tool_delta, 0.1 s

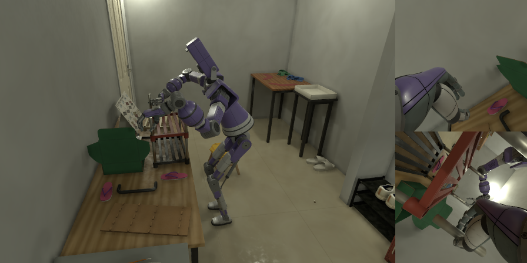R -360 621 1794, -80 0 -60, 60 0 -80, 14, tips 15 31 125, 22 60 125, 4 60 125, -12 59 121. L -265 533 1148, -34 94 -4, 93 34 12, 30, tips 15 -24 124, 21 -69 125, 4 -70 125, -13 -70 121. Base. Camera 955, -1 43 90, 100 1 0

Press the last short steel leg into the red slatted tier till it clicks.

R508500501500500496487t500528489i499486495m501490495r501497499 L500500500t500500500i500500500m499500500r500500500 B500500500
